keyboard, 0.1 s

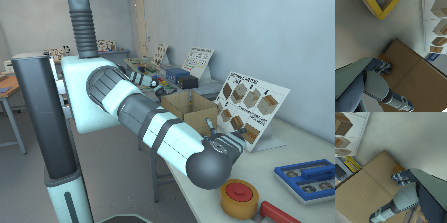R 141 394 751, -29 -33 90, -10 94 32, 81, tips 12 -11 103, 18 89 104, 3 93 104, -10 90 102. L 28 394 1032, 37 -33 -87, -14 -94 30, 81, tips 13 10 103, 18 -89 104, 3 -83 106, -11 -90 102. Base. Camera 1282, -2 38 93, 100 5 0

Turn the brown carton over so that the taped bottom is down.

L> x1 middle 0 -1 0
